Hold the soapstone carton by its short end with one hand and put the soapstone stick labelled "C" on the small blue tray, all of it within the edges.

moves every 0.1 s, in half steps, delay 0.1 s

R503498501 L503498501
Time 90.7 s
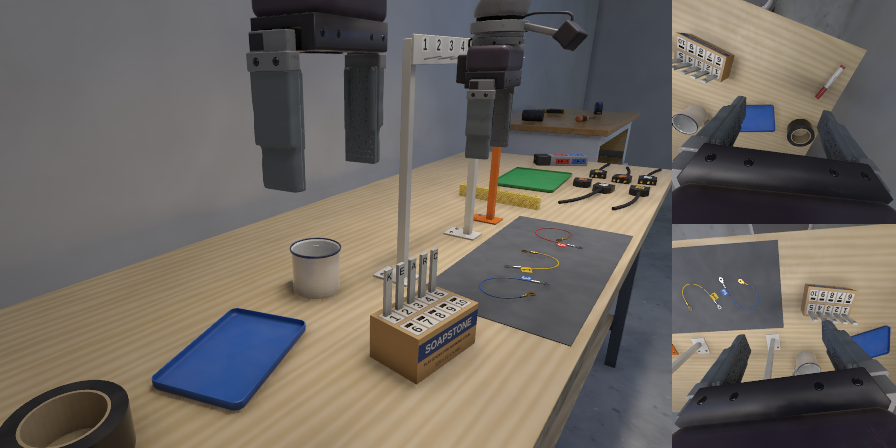C519 R548530411499600500448500415094e596423404 L495521339499600500447500415094e546417327

R505498496498504501500 L506500504500502500500
R510500488494510500500 L510504509500506500500
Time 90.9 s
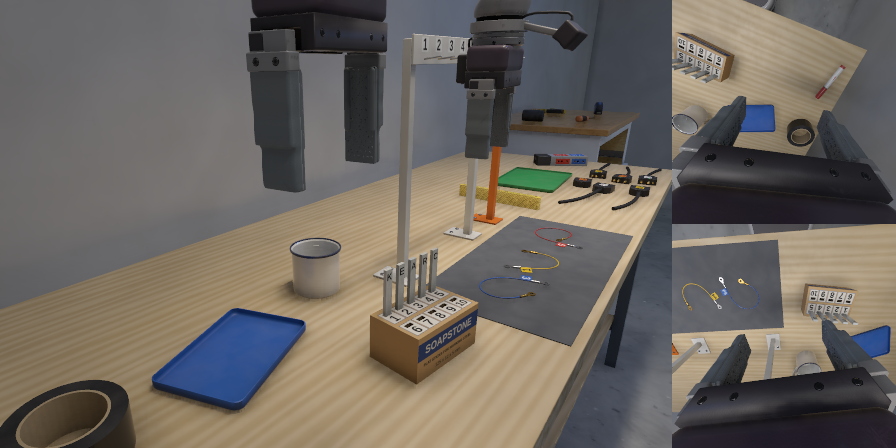C519 R548530411499600500447500415094e597423404 L495521339499600500447500415094e546417327

R516500479489518498500 L516508520500512500500
R519502471484528498500 L520514531500518500500
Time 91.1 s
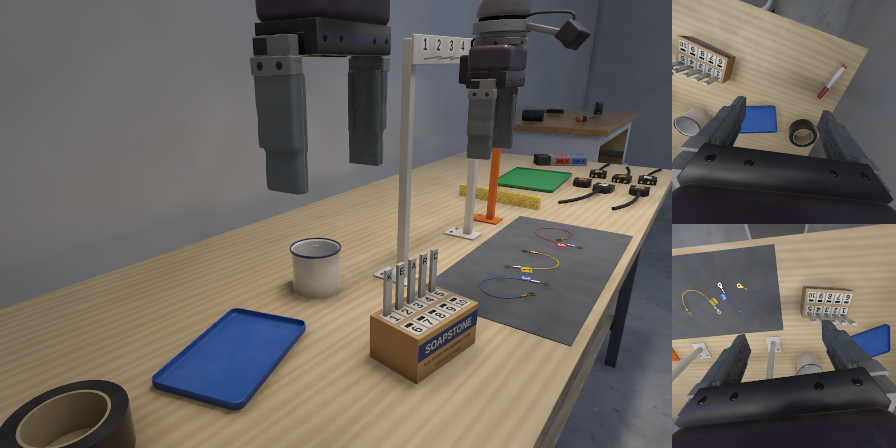C519 R549530408500600496442497419094e597423404 L497522341499600500443500418094e546417328

R523506465482532498500 L525518537500522500500
R523512465480534499500 L528520541500526500500
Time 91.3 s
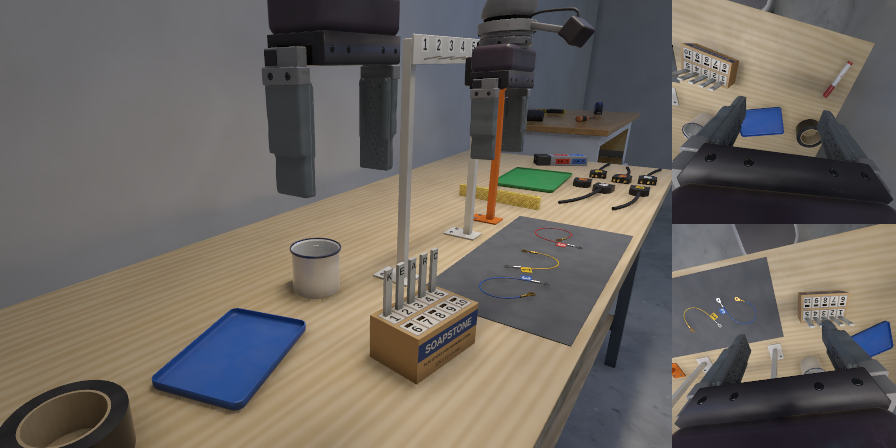C519 R551531405500600490433493426094e598423404 L499524345500600500437500422094e546418330

R521520471480534499500 L529520542500528500500
R519526478480534497500 L530522544500528500500
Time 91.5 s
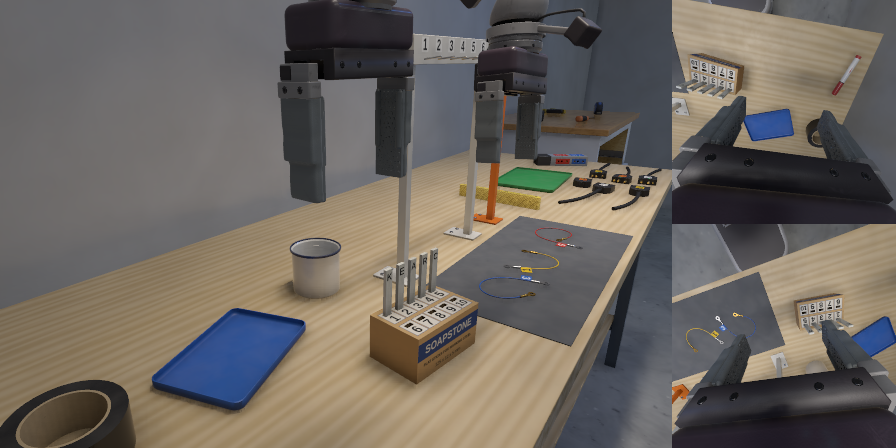C519 R553533401499599483424488436094e598423404 L502526349500600500430500429094e547418333

R514532486478534498500 L530522544502526499500
R510536494478534500500 L529522542502526499489
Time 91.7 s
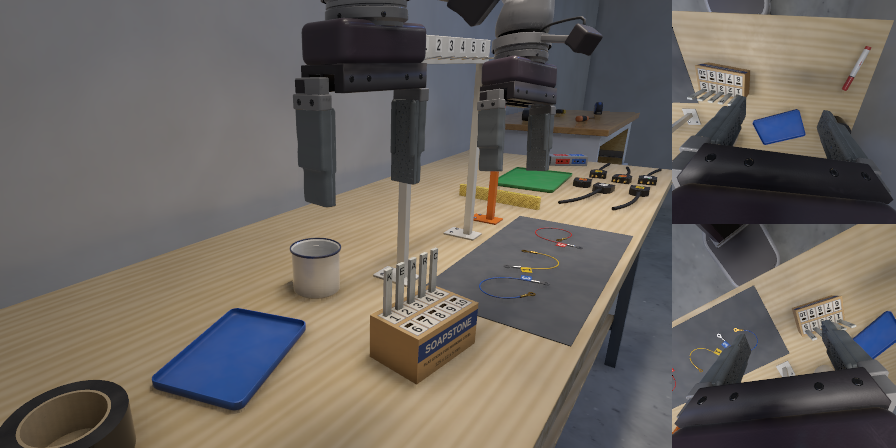C519 R554536400497597476417484447094e597425406 L505529354500600500423500436094e547419336

R504536500480534499500 L529522542500528500500
R502534506480534499500 L529522542500528500481
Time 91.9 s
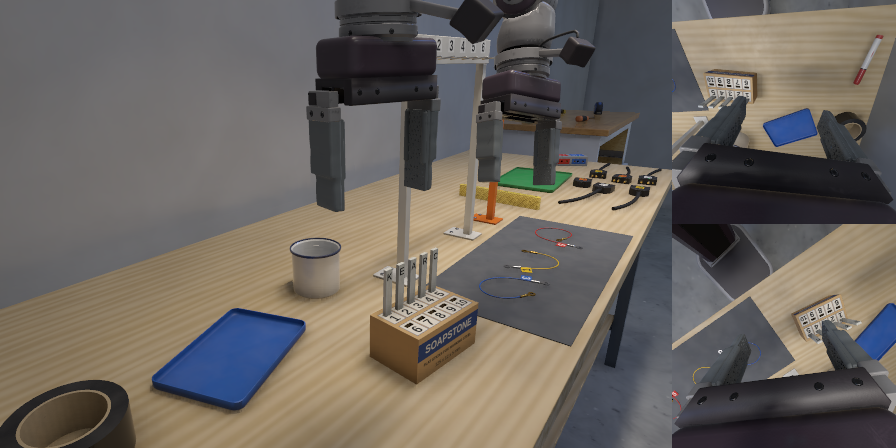C519 R555540400494595469411481459094e595428408 L507532358500600500417500444083e547420339

R499534509480534499500 L530522544502526499500
R498534511480534499500 L530522544502526499491
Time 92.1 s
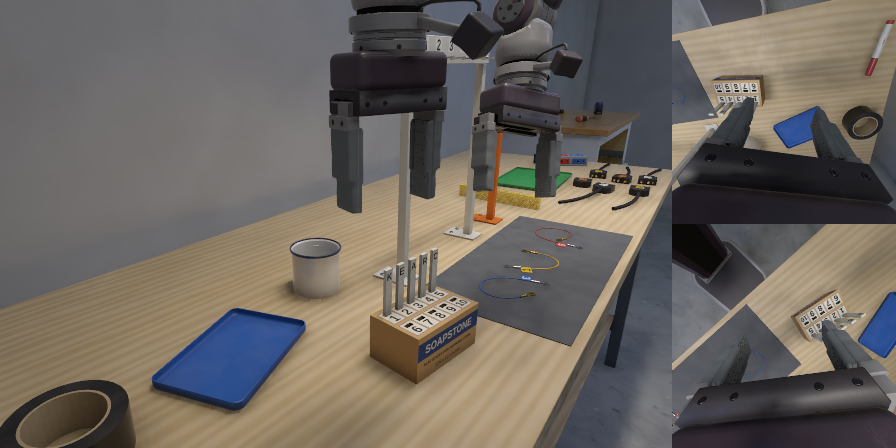C519 R554544401491593463406479472094e594432412 L510534363500600500412500453075e547422342

R496532512480534499500 L529522542502526499500
R496532512480534499500 L528522541500528500492
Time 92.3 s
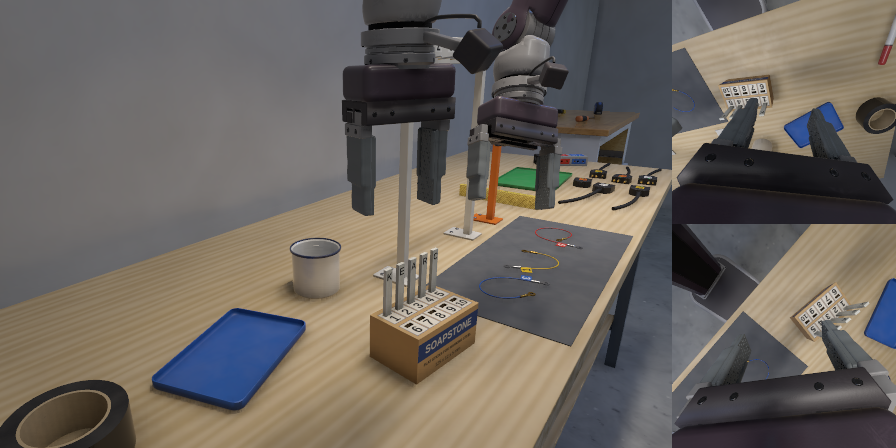C519 R554548402486590458404478485094e593435415 L513537367500600500408500461066e548423345

R496532512482534498500 L529522542501528502500
R494532513482534498500 L529522542502526499491
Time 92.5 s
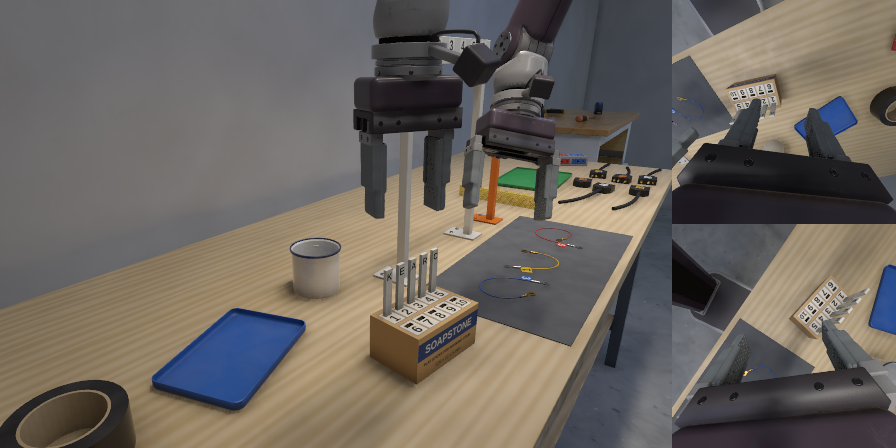C519 R553551403482587454402479498094e592439418 L516539372500600500404500471058e548425349

R494534513480534499500 L529522542502526499500
R494534513480534499500 L529522542502526499492
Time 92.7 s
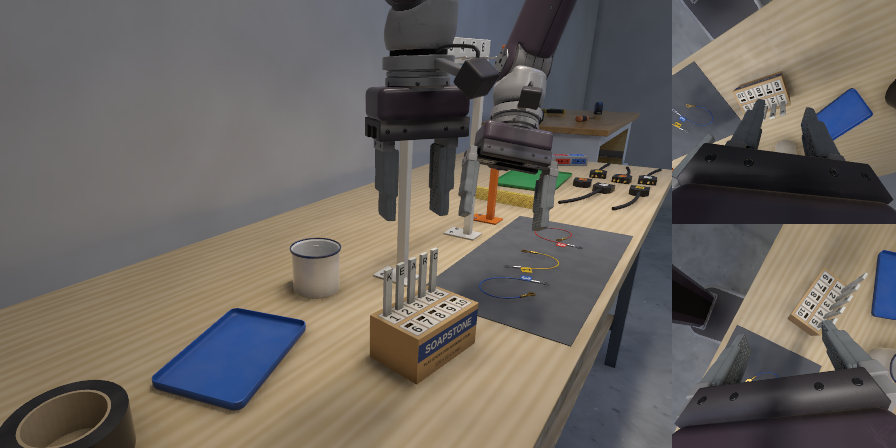C519 R552555405477583450403480512094e592444422 L519542376500600500402500480049e549426352

R494534513480534499500 L529522542500528500500
R494532511480534499500 L528522541500528500491
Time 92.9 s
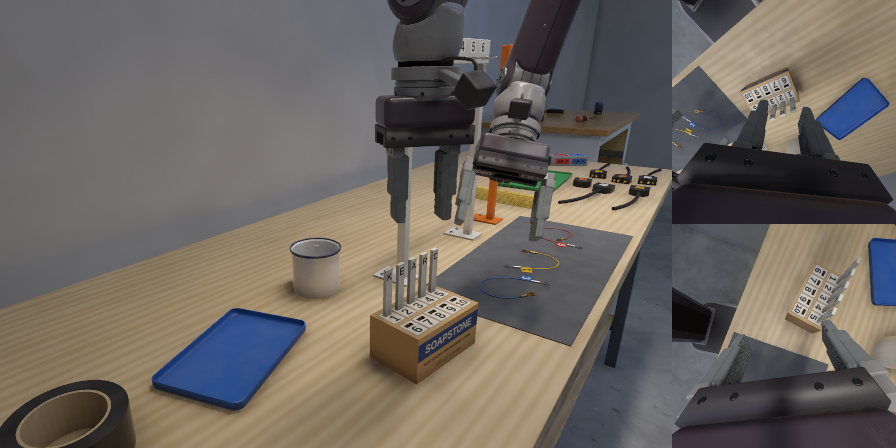C519 R551559406471580447405482525094e591449425 L522544381500600500400500490041e550428356

R494532511482534498500 L527522541502526499500
R493534509482536498500 L527522543502526499500
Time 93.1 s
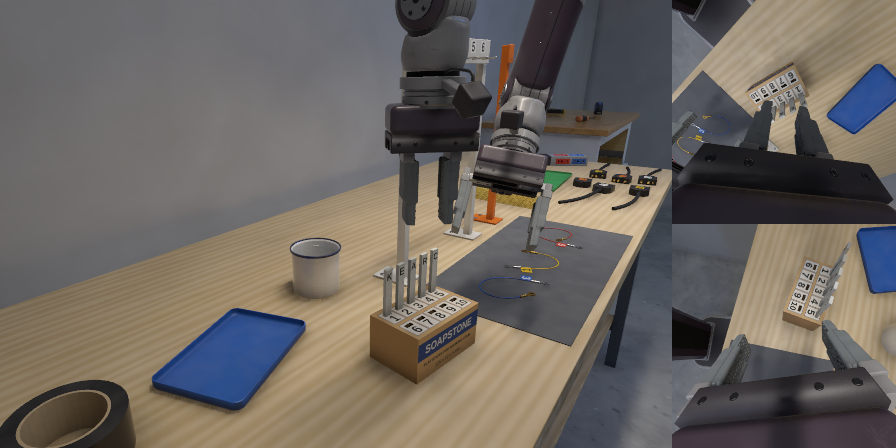C519 R550562408465576446409485538094e591453427 L524547385500600500400500500032e550431359

R492534507482536498500 L529522542502528499500
R492534507480534499500 L528524541502528499500
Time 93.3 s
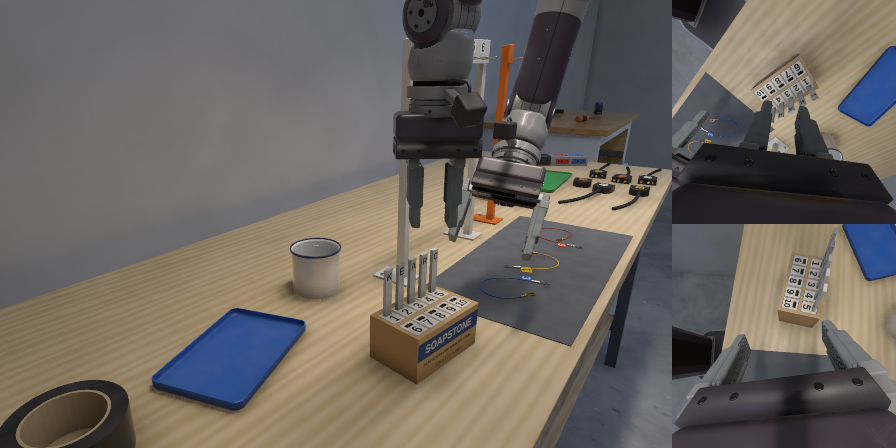C519 R549566409459573446414489550094e591458429 L527549390500600500401500510032e552433363

R493534505480534499500 L528522539500526500500
R493536503482534498500 L525520537500524500497
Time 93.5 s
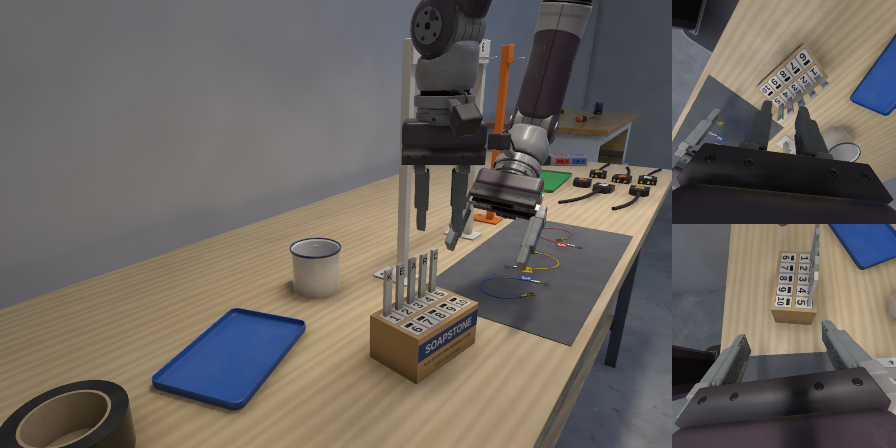C519 R548570409452569445421493561094e591464431 L530552394500600499402500520032e553435366

R494530500485530499500 L520516529502520499500
R495522498489522500500 L514510520502514499500
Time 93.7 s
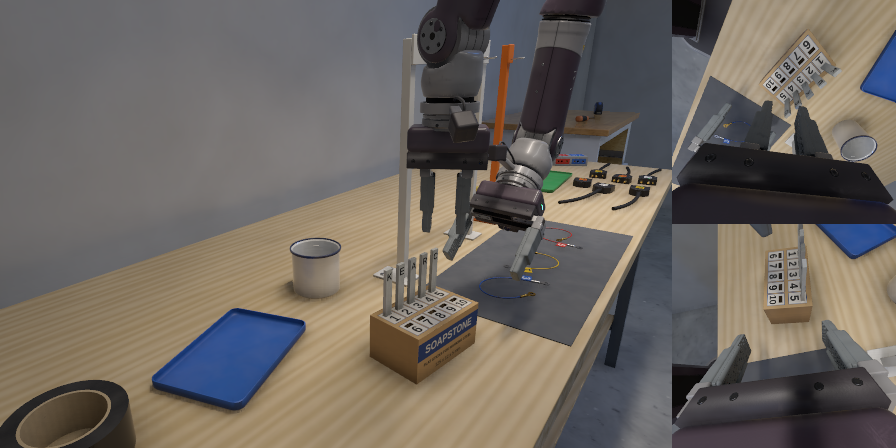C519 R547573410447566447428498569094e591468432 L532554398500600499404501527029e554437369

R499512496494512500500 L508504510
L505500502
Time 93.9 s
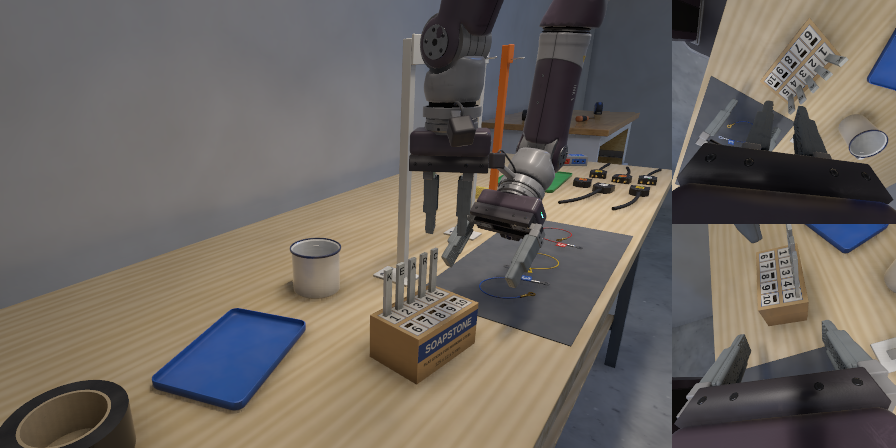C519 R547575410444564448432500573094e591471432 L533555400501600499405501530029e554438370

R502500499500502500500
hold
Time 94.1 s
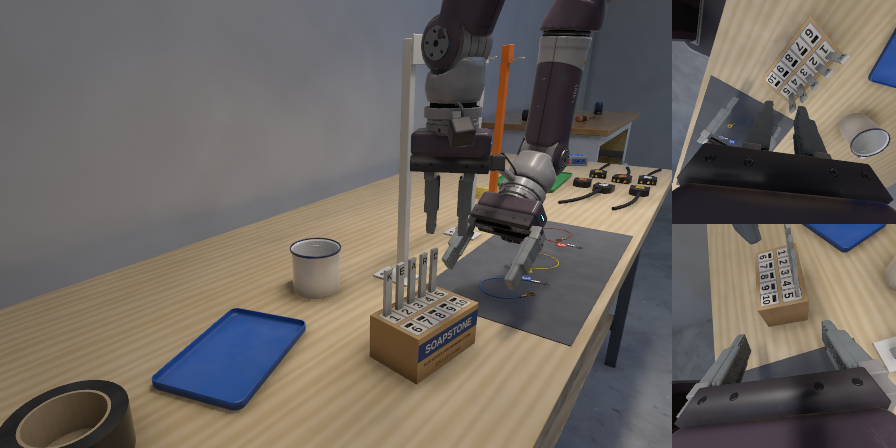C519 R547575410444564448432500573094e591471432 L533555400501600500405501530029e554438370

R501498497
hold
hold
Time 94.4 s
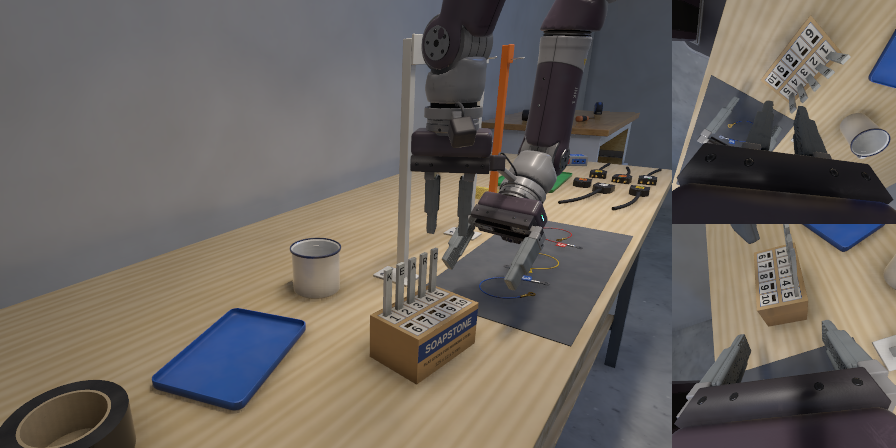C519 R547575410444564448432500574094e591471432 L533555399501600500405501530029e554438370

hold
L501498497
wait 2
R487510488 L500500500500508500500
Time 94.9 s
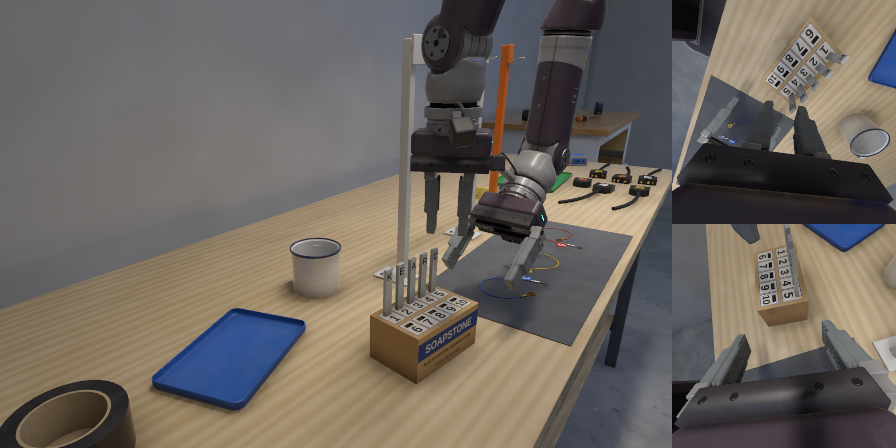C519 R547575410444564448432500574094e591471432 L533555399501600500405501530029e554438370

R474524478 L499502503500516500500
R464536469 L493504505500526500500
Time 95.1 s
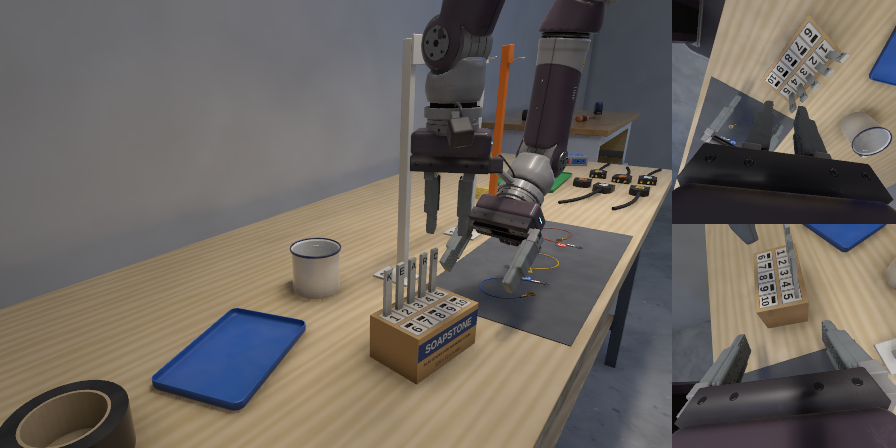C519 R544578408444564448432500573094e589473430 L533555400501600500406501535029e554439370

R460540464 L492506507500532500500
R463540465 L493508509502536499500
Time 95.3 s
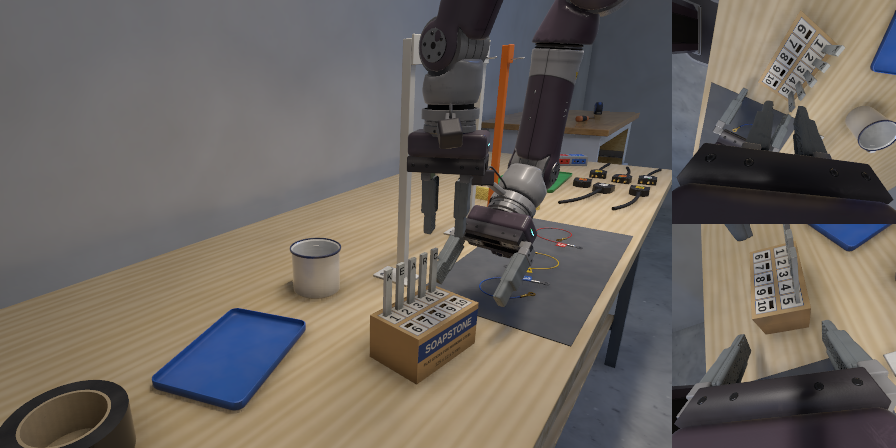C519 R540582404444564448432501573094e587478427 L532556401501600499411501545029e554440371

R471534470 L495510508503536501500
R477528474 L495512508501536502500
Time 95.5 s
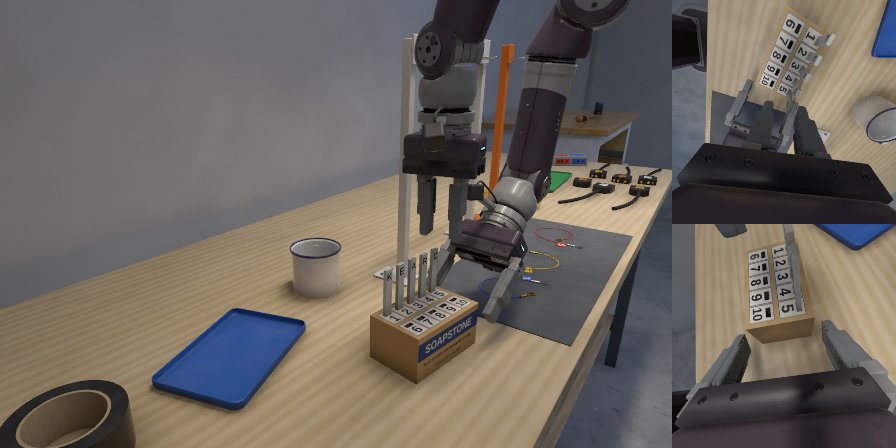C519 R536586401444564448432501573094e584482424 L531557402500600500418500557029e553441371

R481522479 L496512506500536500500
R489512489 L497512503500530500500
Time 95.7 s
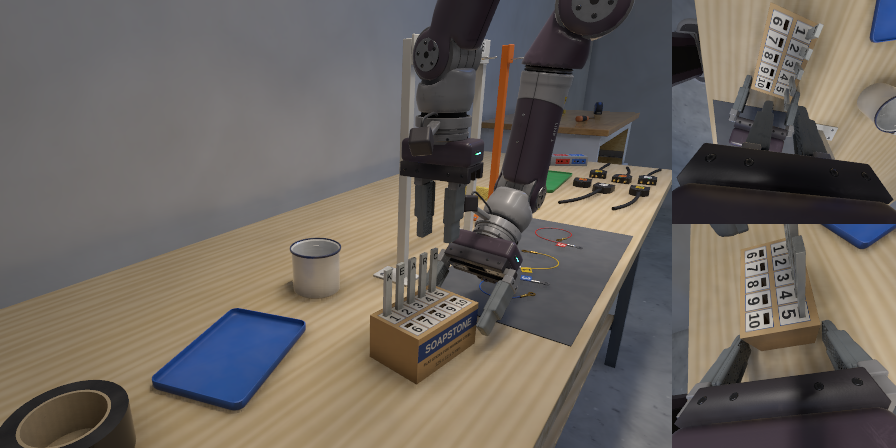C519 R534589399444564448432501573094e583485422 L531558403500600500426501567029e553443372

R498504494500500500481 L498512501500520500500
L502516499500510500500
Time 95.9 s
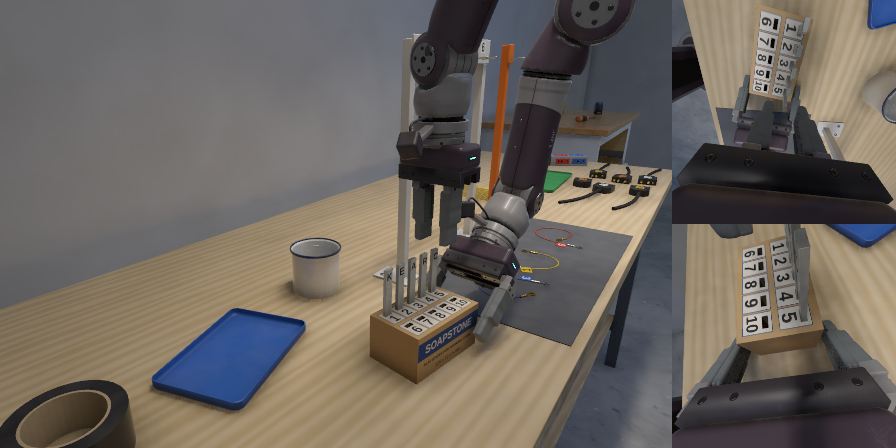C519 R534589398444564448432501573083e583486422 L530560403500600499432501573029e552444373

R502498499 L502520499
L502524499
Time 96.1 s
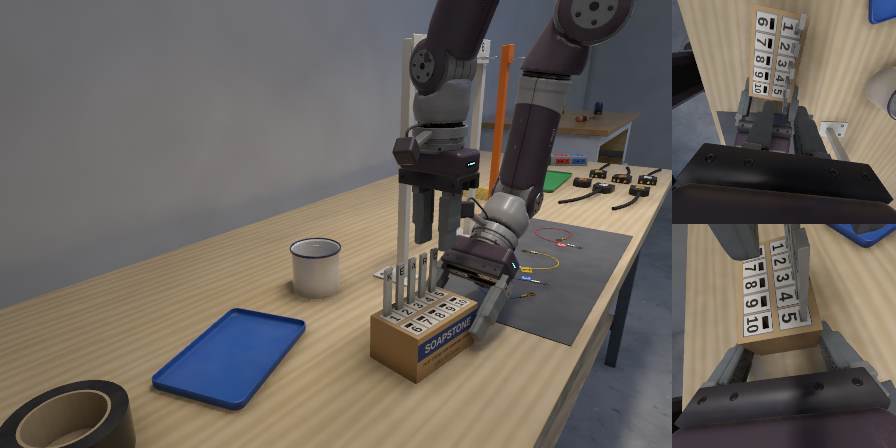C519 R534589398444564447432501573082e583486422 L530562403500600499433501574029e552446373

L502524499
R502498499501500502504
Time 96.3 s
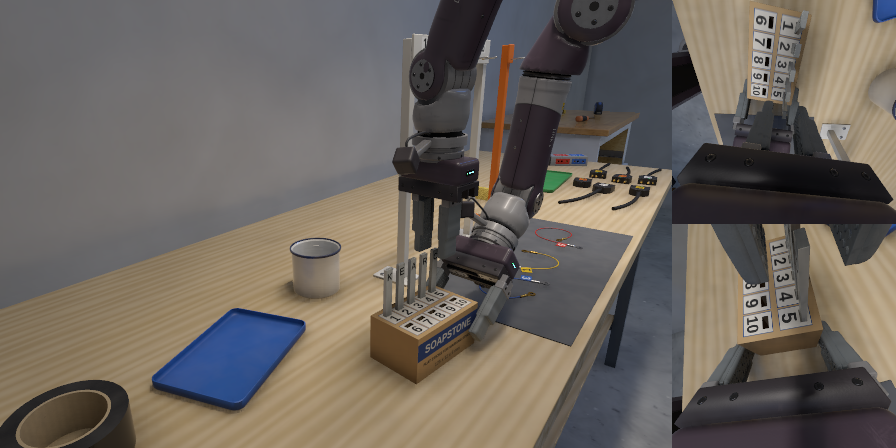C519 R534589398444564447432501573082e583486422 L530565403500600499433501574029e551448374

L501504497
hold
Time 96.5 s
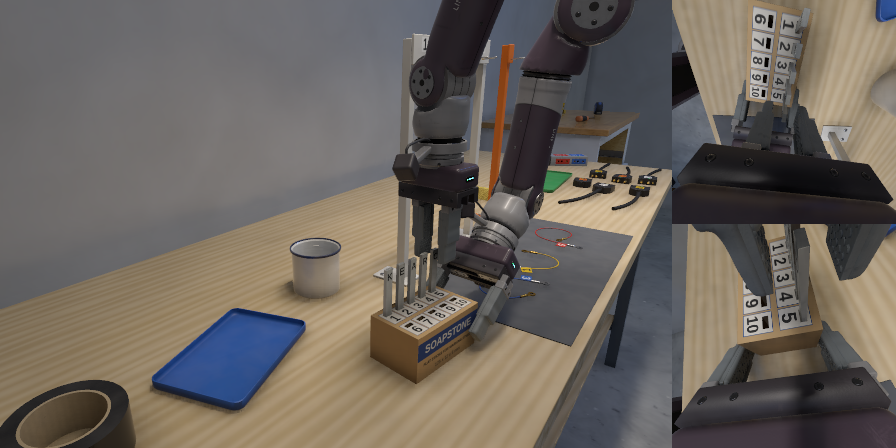C519 R534589398444564448432500573082e583486422 L530566403500600499433501574029e551449374

L502498499501500502487
hold
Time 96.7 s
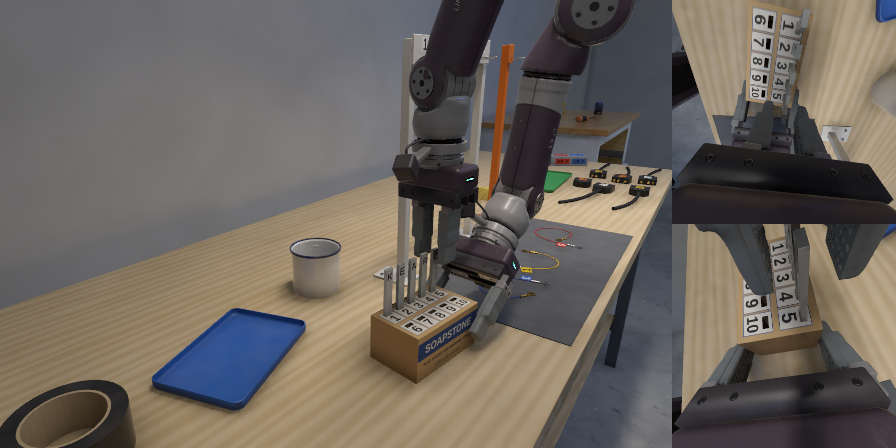C519 R534589398444564448432500573082e583486422 L530566403500600499433500574016e551449374

hold
hold
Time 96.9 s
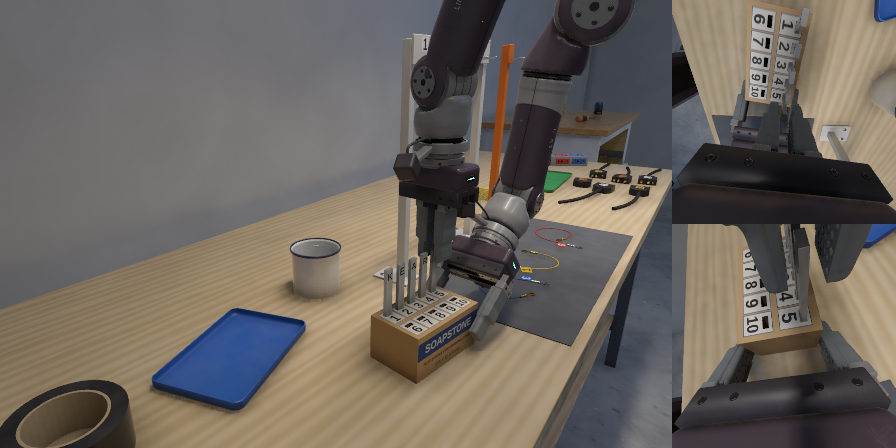C519 R534589398444564448432500573082e583486422 L530566403500600500433500574016e552448374

L501498497500500500484
hold
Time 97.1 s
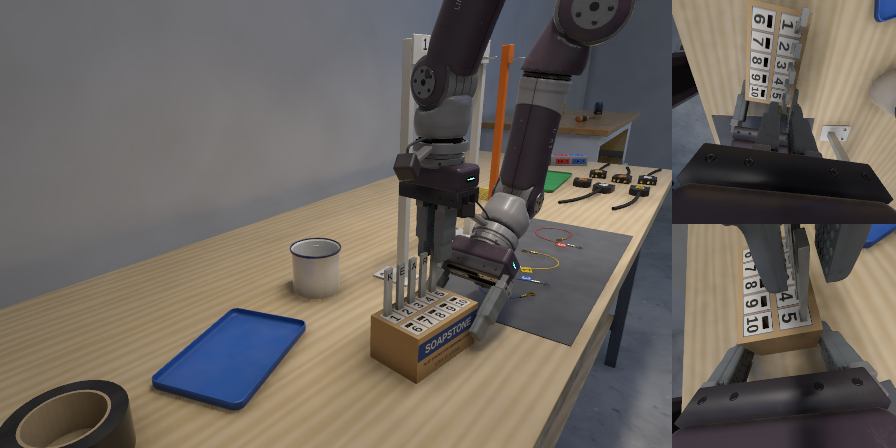C519 R534589398444564448432500573082e583486422 L530566403500600500433500574004e552448374

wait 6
R501496497
hold
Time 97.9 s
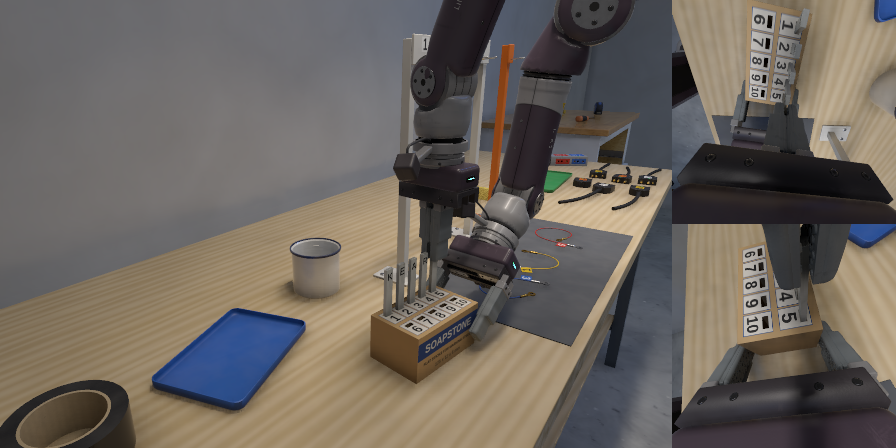C519 R534589398444564448432500573082e583486422 L530566403500600500433500574004e551448374

hold
hold
L502482499
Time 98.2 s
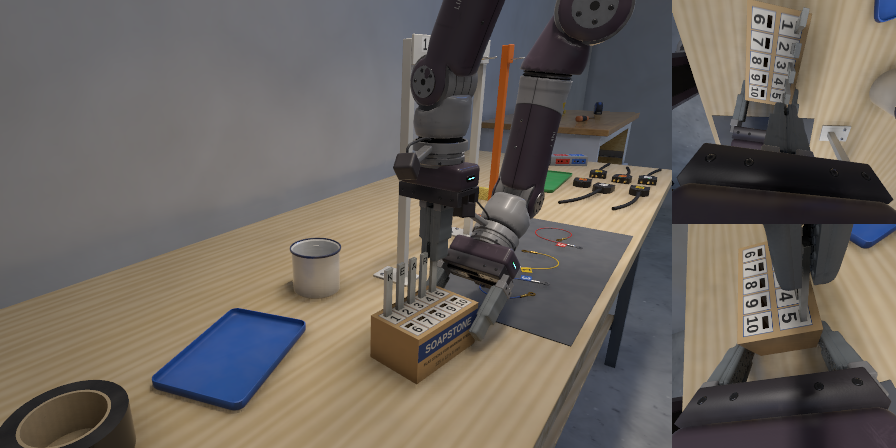C519 R534589398444564448432500573082e583485422 L530565403500600499433500574004e552448374

L502462499
L502444499
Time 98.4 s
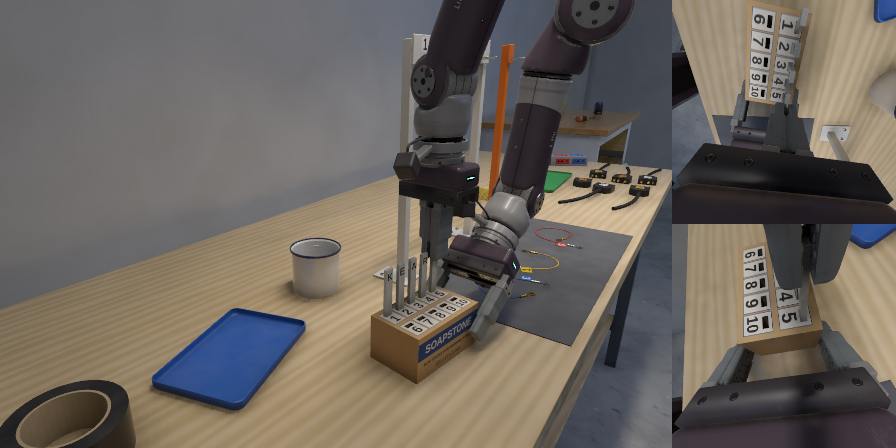C519 R534589398444564447432500573082e583485422 L530563403500600500433500574004e552445373

L499434498
L499422498
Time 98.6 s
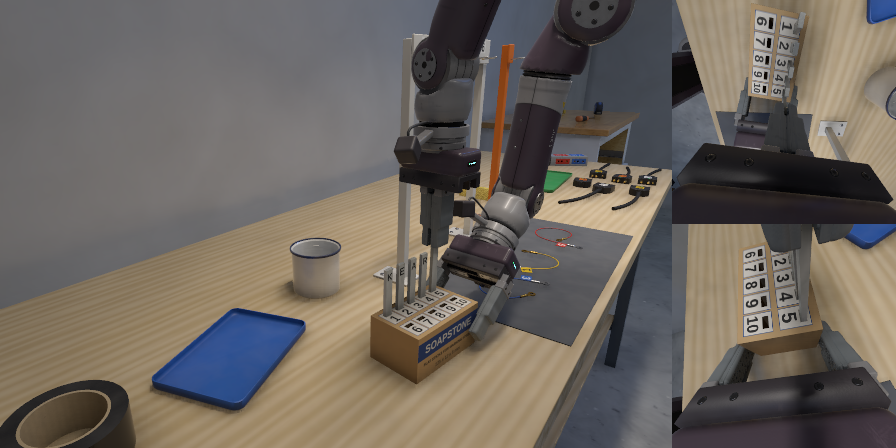C519 R534589398444564448432500573082e583485422 L530557403499600500433500574004e554441371

R502498499 L499412498
L497402499499500498500
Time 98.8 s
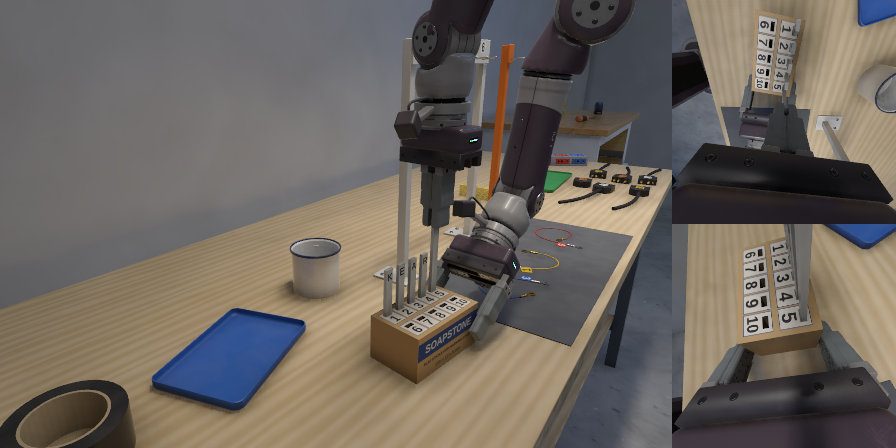C519 R534589398444564448432500573082e583485422 L530549403499600500433500574004e556434368

L488404496501498497500
L458434491507492497500
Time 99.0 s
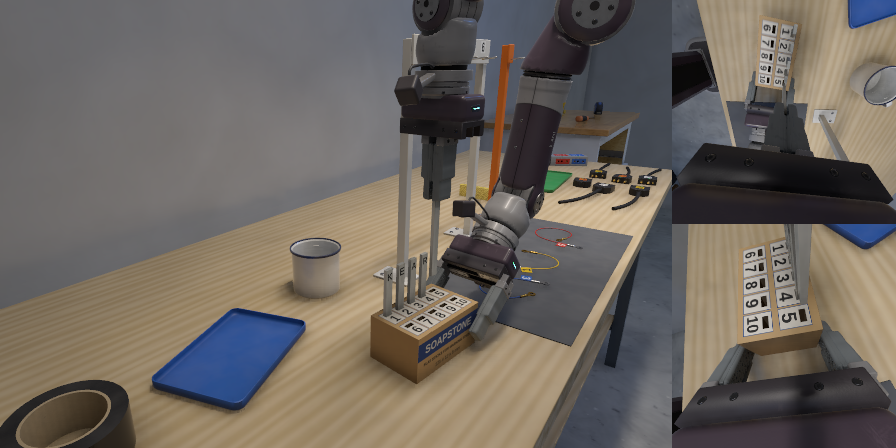C519 R534589398444564448432500573082e583485422 L530539403500600500433500574004e558429364

L428472485516486496500
L409506481521482494500
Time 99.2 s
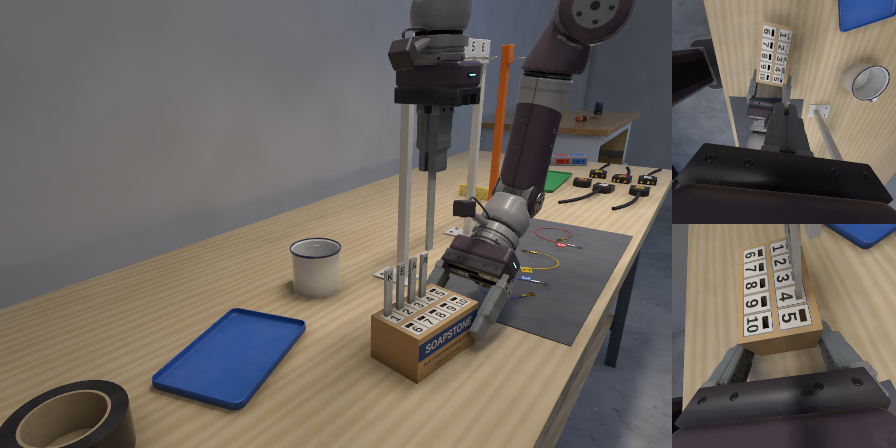C519 R534589398444564448432500573082e583485422 L525533402501600504430498572004e554428361

L405524481524480495500
L405534481522480496500
